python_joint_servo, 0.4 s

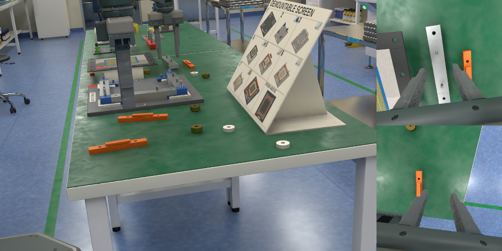R joints 99 76 -98 118 -88 89 41, 481 -449 130, 0 0 -100, 0 -100 0, 49. L joints 85 50 -92 76 -92 83 -60, 688 428 46, 0 0 -100, 100 6 0, 58. Torso joints 661. Base. Camera 449 -1375 385, 15 93 -33, 98 -19 -7
right.servo_j([1.729, 1.329, -1.715, 2.056, -1.533, 1.558, 0.723])
right.gripper.move(0.049)
left.servo_j([1.481, 0.870, -1.610, 1.324, -1.605, 1.452, -1.050])
left.gripper.move(0.058)
torso.move(0.661)
base.move(0.000, 0.000, 0.000)

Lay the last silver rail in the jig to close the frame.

left.servo_j([1.445, 0.863, -1.615, 1.307, -1.619, 1.414, -1.057])
